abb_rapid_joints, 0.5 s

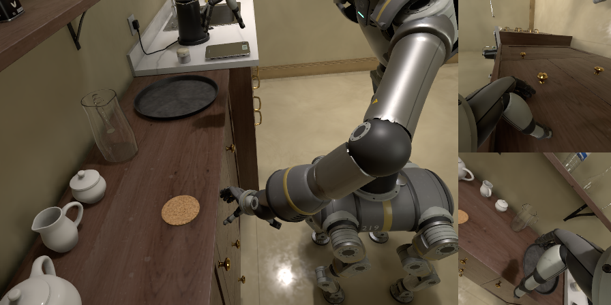R joints 106 20 -68 108 65 -107 79, 531 18 598, 0 0 -100, 100 0 0, 81, tips 13 -10 103, 18 89 104, 3 90 105, -11 90 102, -24 88 86. L joints 73 60 -114 85 30 17 -22, 561 282 154, 71 -2 -70, 3 100 0, 70, tips 13 2 104, 17 -80 105, 4 -81 105, -11 -82 102, -24 -82 89. Torso joints 261. Camera 457 884 860, 10 -77 -63, -99 -4 -11
T_ROB_R: MoveAbsJ [105.6,19.6,-68.2,107.6,65.0,-107.4,78.5], vmax, fine, tool0;
T_ROB_R: g_MoveTo 80.6;
T_ROB_R: Set_thumb [12.5,-10.4,103.3];
T_ROB_R: Set_index [17.8,89.0,104.3];
T_ROB_R: Set_middle [3.3,89.6,105.3];
T_ROB_R: Set_ring [-10.6,89.9,102.2];
T_ROB_R: Set_little [-23.7,87.8,85.8];
T_ROB_L: MoveAbsJ [73.2,60.1,-114.5,85.0,30.2,17.0,-21.9], vmax, fine, tool0;
T_ROB_L: g_MoveTo 69.7;
T_ROB_L: Set_thumb [12.5,1.7,104.2];
T_ROB_L: Set_index [17.4,-80.4,105.3];
T_ROB_L: Set_middle [3.8,-80.9,105.4];
T_ROB_L: Set_ring [-10.8,-82.1,102.1];
T_ROB_L: Set_little [-23.9,-82.0,89.0];
Set_torso [260.7];

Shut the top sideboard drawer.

T_ROB_R: MoveAbsJ [105.6,19.6,-68.2,107.5,65.0,-107.3,78.5], vmax, fine, tool0;
T_ROB_L: MoveAbsJ [65.2,73.2,-105.0,103.2,31.8,9.1,-30.1], vmax, fine, tool0;
T_ROB_L: g_MoveTo 80.6;
T_ROB_L: Set_thumb [12.5,11.0,103.2];
T_ROB_L: Set_index [17.4,-89.0,104.3];
T_ROB_L: Set_middle [3.8,-89.9,105.5];
T_ROB_L: Set_ring [-10.9,-90.4,102.4];
T_ROB_L: Set_little [-23.9,-87.0,86.0];
